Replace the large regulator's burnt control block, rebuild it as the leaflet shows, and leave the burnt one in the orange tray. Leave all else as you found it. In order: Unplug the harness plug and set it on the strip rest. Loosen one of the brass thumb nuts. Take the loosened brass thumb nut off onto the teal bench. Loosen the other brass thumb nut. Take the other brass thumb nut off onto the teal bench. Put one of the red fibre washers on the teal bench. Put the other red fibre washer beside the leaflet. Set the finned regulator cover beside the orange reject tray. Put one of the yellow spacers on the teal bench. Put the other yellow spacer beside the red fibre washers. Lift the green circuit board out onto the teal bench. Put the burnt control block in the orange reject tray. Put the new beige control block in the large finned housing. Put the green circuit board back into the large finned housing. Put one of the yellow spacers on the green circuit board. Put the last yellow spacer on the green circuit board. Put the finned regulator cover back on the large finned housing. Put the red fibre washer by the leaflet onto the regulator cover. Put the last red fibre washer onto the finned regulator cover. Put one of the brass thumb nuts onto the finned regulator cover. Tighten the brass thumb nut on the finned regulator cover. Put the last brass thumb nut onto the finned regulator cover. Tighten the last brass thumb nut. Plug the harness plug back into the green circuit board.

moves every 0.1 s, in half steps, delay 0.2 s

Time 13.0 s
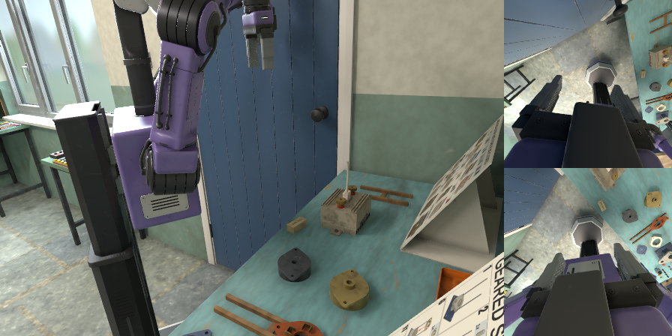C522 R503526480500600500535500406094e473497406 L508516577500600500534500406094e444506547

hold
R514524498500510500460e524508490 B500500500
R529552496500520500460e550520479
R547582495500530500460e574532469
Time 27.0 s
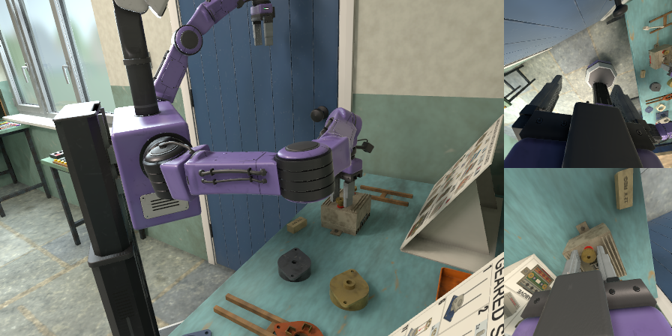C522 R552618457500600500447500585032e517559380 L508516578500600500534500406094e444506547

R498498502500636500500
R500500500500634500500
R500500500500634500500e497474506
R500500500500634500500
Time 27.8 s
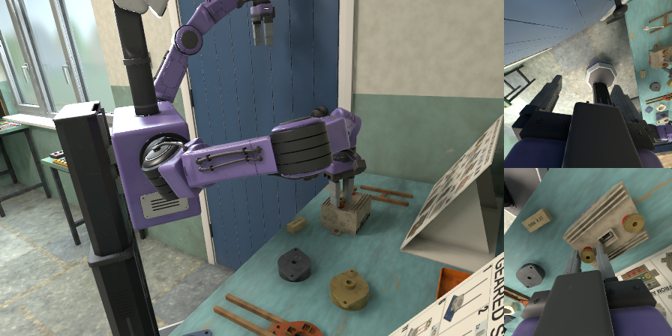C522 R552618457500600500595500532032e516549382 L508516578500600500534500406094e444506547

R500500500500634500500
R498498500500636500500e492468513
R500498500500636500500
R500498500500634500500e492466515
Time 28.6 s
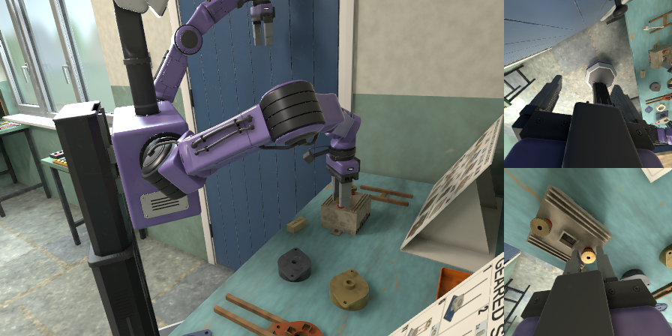C522 R552618457500600500511500401032e513536387 L508516578500600500534500406094e444506547

R500498500500636498500
R500500500500636498500e481458531
R500498500500626500500
R500498500502584500500
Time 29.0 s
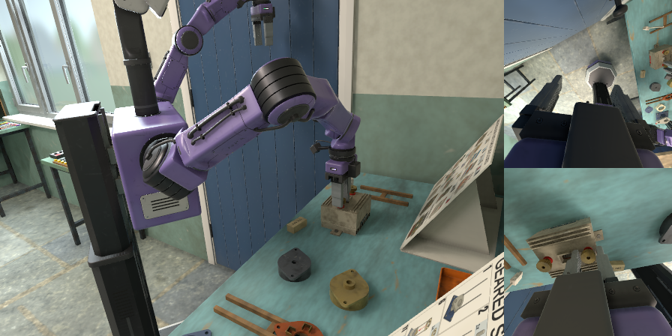C522 R552618457500600500429500430032e510528393 L508516578500600500534500406094e444506547

R500498500500530500468
R500500500500460500500e509516483
R500500498500404500500
R500502500500372500500e521544459
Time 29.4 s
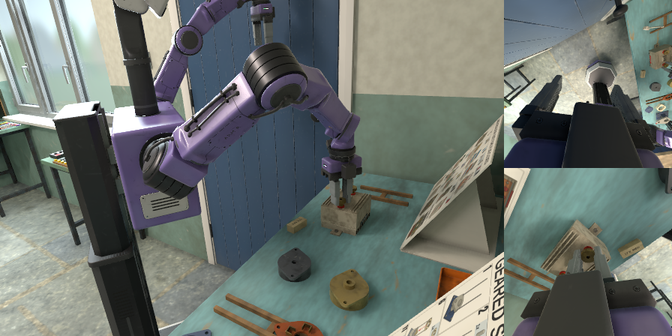C522 R551618457500600500405500468025e507522398 L508516578500600500534500406094e444506547

R500502500500364500500
R502502500500364500500e518548464
R502500500500364500500
R502500500500364500500e515546472
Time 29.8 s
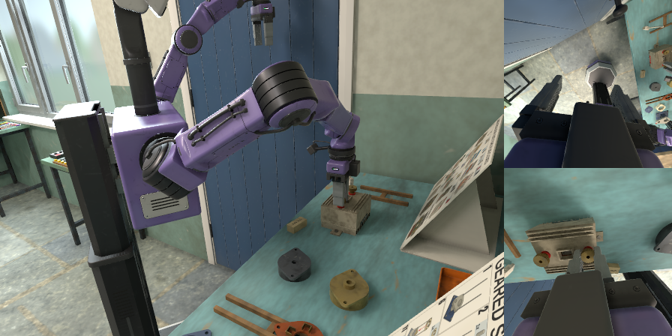C522 R551617457500600500458500409024e511529392 L508516577500600500534500406094e444506547

R502500500500364500500
R502500500500366500500e511542480
R502500500500366500500
R502500500500364500500e508538485
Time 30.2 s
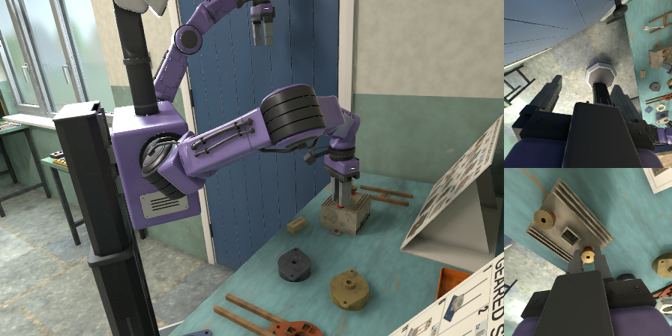C522 R551617457501600500545500411024e513537386 L508516577500600500534500406094e444506547

R502500500500364500500
R502500500500366500500e508536489
R502500500500366500500
R500500500498364500500e507534493
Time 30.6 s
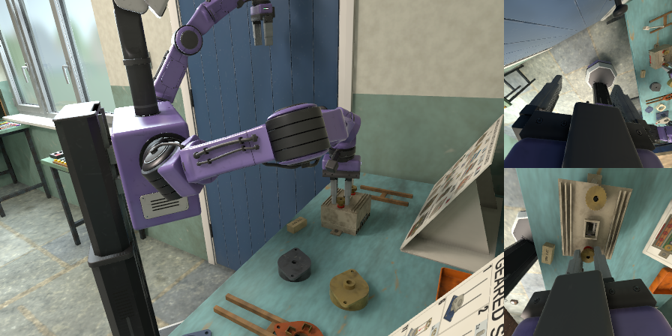C522 R551617457500600500598500480024e515544383 L508516578500600500534500406094e444506547

R500500500498364500500
R500500500500364500500
R500502500500366500500e505530495
R500502500500366500500
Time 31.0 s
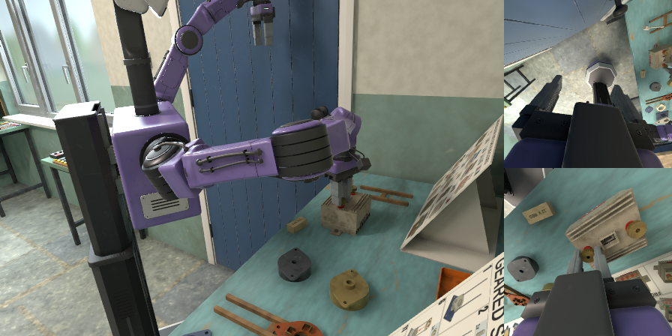C522 R552617457500600500577500564024e516550382 L508516578500600500534500406094e444506547

R500500500500366500500e505532497
R500500500500364500500
R500500500500364500500
R500502500500364500500e502528498
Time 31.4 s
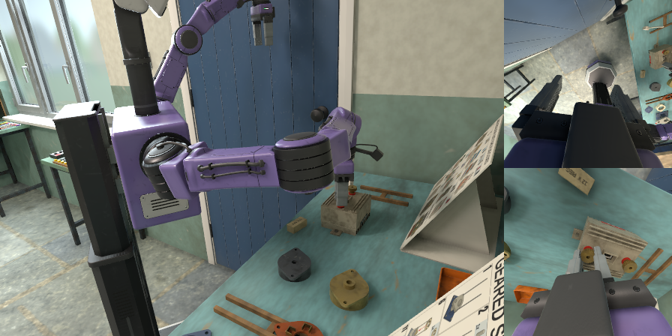C522 R552617457500600500499500600024e517555381 L508516578500600500534500406094e444506547

R500502500500374500500
R500502500500416500500
R500502500500462500500
hold
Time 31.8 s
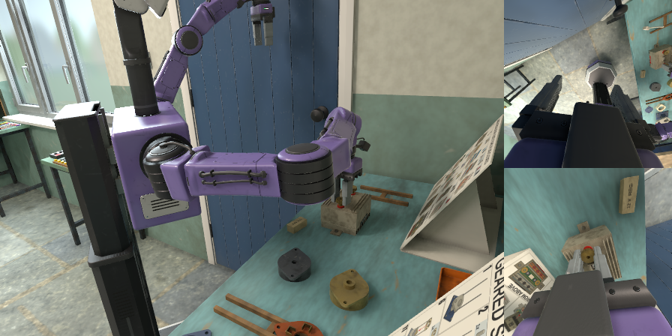C522 R552617457500600500424500565024e517560380 L508516578500600500534500406094e444506547

hold
hold
R500502498500550500515
R500502498500600500508e500486502
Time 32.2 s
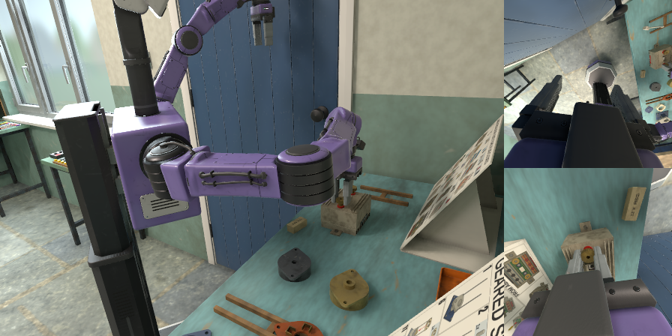C522 R552617457500600500419500558024e517561380 L508516578500600500534500406094e444506547

R500500500500630500500
R500498500500634500500
R500498502500634500500e497474504
R500500500500636500500
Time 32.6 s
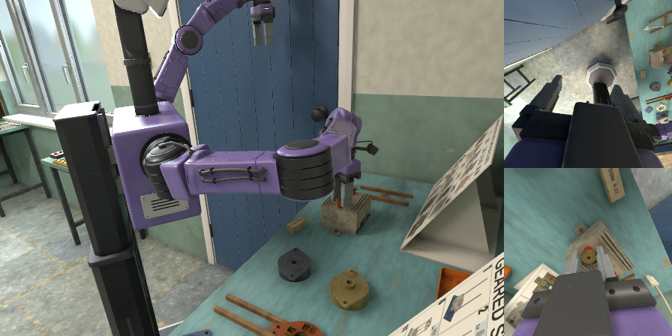C522 R552618457500600500468500595032e517559380 L508516577500600500534500406094e444506547

R500500500500636500500e497476504
R500498500500636500500
R498500500500634500500e497474506
R498500500500634500500
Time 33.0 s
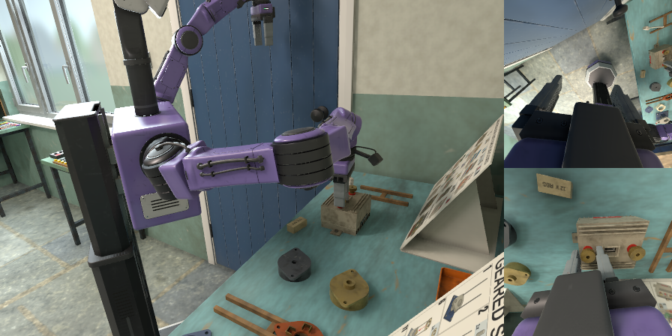C522 R552618457500600500554500584032e516553381 L508516578500600500534500406094e444506547

R500500500500634500500e495472507
R500498500500634500500
R500498500500636500500e494470511
R500498500500636500500
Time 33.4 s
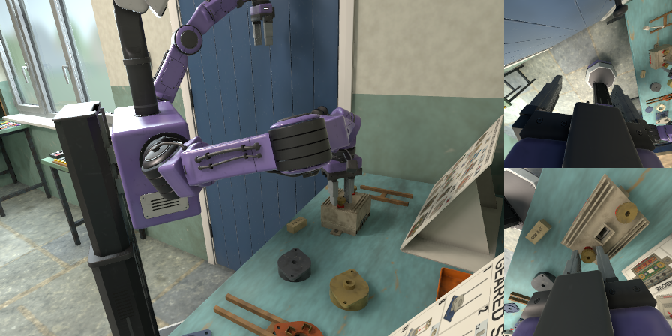C522 R552618457500600500599500510032e516548382 L508516578500600500534500406094e444506547

R500500500500634500500e494468513
R500500500500634500500
R500500500502634500500e492466515
R500500500500636500500
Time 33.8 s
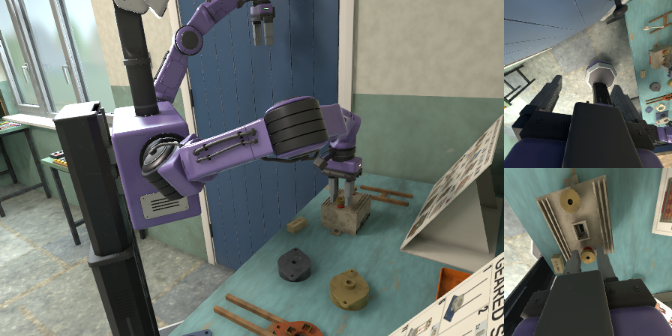C522 R552618457501600500570499429032e514541384 L508516578500600500534500406094e444506547

R500498500500634500500e489464520
R500498500500634500500
R500498500502634500500e486460524
R500500500500636500500e485458530
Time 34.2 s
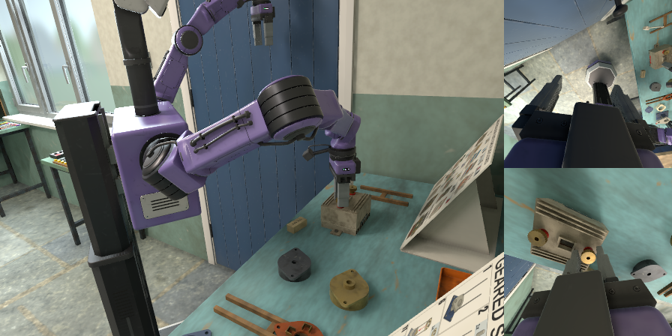C522 R552618457500600500488500401032e512534388 L508516578500600500535500406094e444506547

R498500500500636500500
R498500500500626500500e480460535
R500498500500584500500
R500498500500530500468
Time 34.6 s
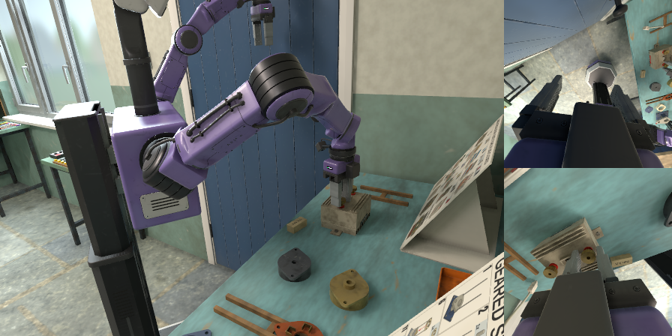C522 R552618457500600500415500447032e510526394 L508516577500600500534500406094e444506547

R500500500500458500500
R500500500500404500500e515532468
R500500500500374500500
R500500500500366500500e520548461
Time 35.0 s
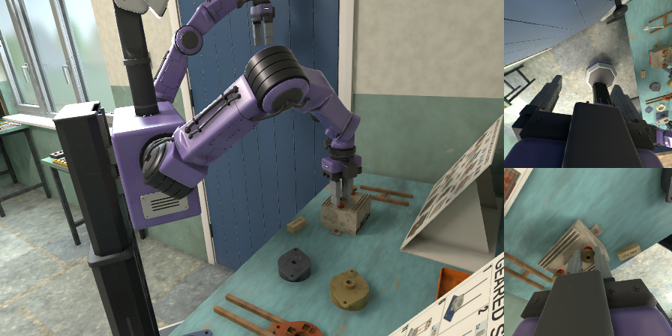C522 R551617457500600500411500454025e508523397 L508516578500600500534500406094e444506547

R500500500500364500500
R500500500500364500500e515546468
R500500500500364500500
R500500500500366500500e512544476
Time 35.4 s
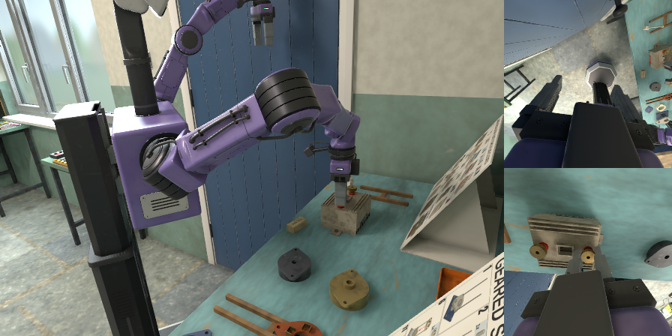C522 R551617457500600500480500402025e512531390 L508516578500600500534500406094e444506547

R500500500500366500500
R500500500500366502500
R500500500500364502500e508536485
R500500500500364500500
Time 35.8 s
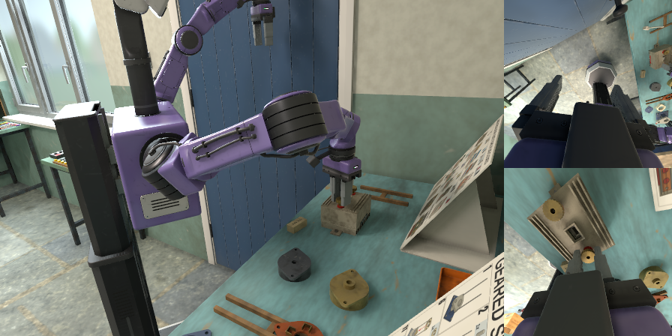C522 R551617457501600500564500423025e514539385 L508516578500600500534500406094e444506547

R500500500500366500500e508538487
R500500500500366500500
R500500500500366500500
R500500500500364500500e505532493
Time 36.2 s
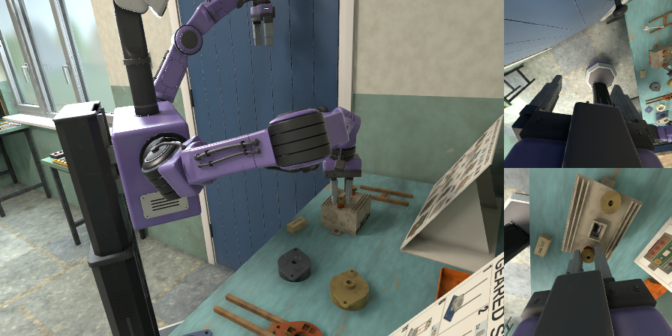C522 R551617457500600500600500501025e515546383 L508516577500600500534500406094e444506547

R500500500500364500500
R500500500500364500500
R500500500500366500500e505530497
R500500500500366500500
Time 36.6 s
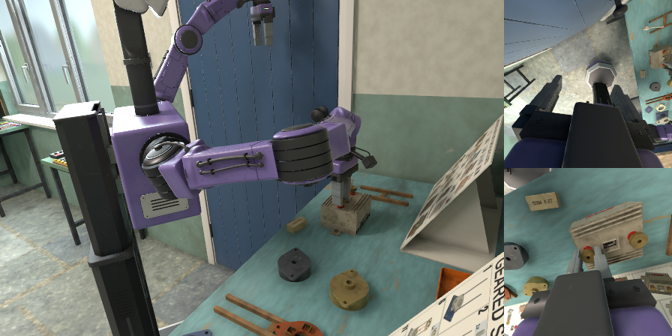C522 R551617457500600500561500579025e516552381 L508516577500600500534500406094e444506547

R500500500500366500500
R500500500500364500500e502528498
R500500500498364500500
R500500500500372500500
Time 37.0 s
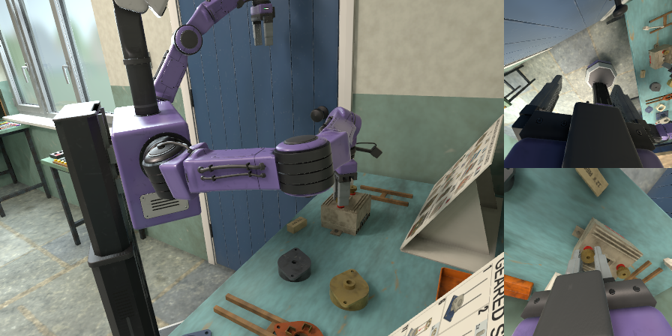C522 R551617457500600500477500597025e517557380 L508516578500600500534500406094e444506547

R500500500500416500500
R500500500500462500500
hold
hold
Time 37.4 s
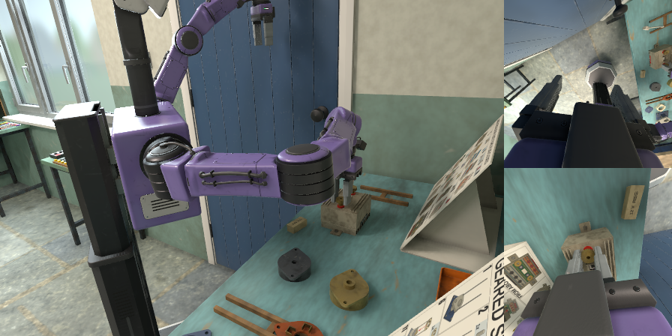C522 R551617457500600500419500559025e517561380 L508516578500600500534500406094e444506547

hold
R500500500500550500514e500498500
R500500500500600500507
R500500500500630500500
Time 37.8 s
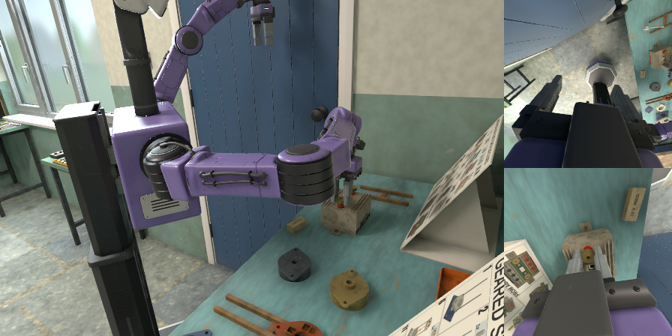C522 R551617457500600500420500559025e517561380 L508516578500600500534500406094e444506547

R500500500500634500500e498476502
R500500500500634500500
R500500500500636500500
R500498500500636500500e497474504
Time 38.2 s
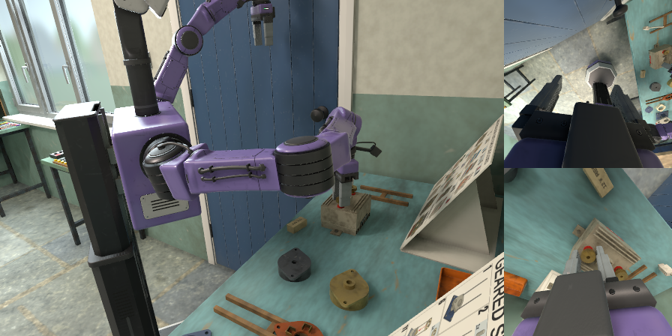C522 R552617457500600500490500599032e517557380 L508516578500600500534500406094e444506547

R500500500500636500500
R500500500500634500500
R500500500500634500500e497474508
R500498500500634500500
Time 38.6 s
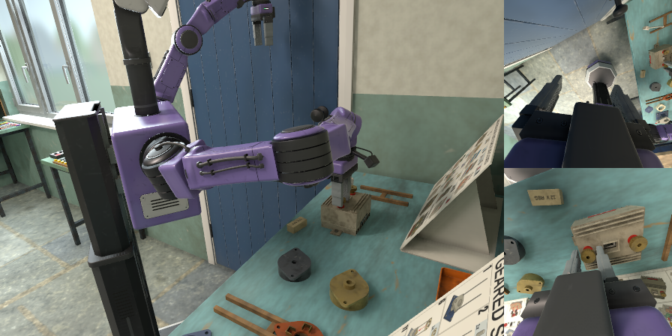C522 R552617457500600500572500570032e516552381 L508516577500600500534500406094e444506547

R500500500500634500500
R500500500500634500500e494468511
R498500500500636500500
R498498500500636500500e494470513
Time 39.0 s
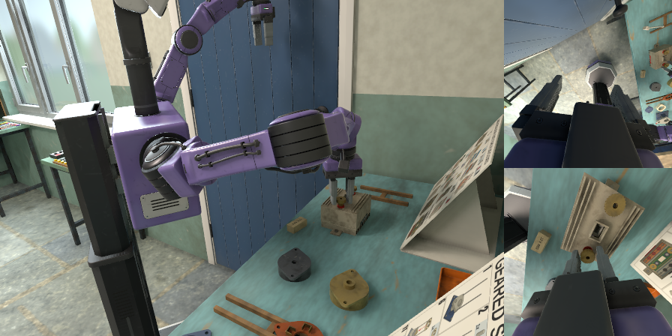C522 R552617457500600500599500488032e515546383 L508516578500600500534500406094e444506547

R500498500500634500500
R500498500500634500500e492466515
R500500500500634500500
R500500500502636500500e489462520
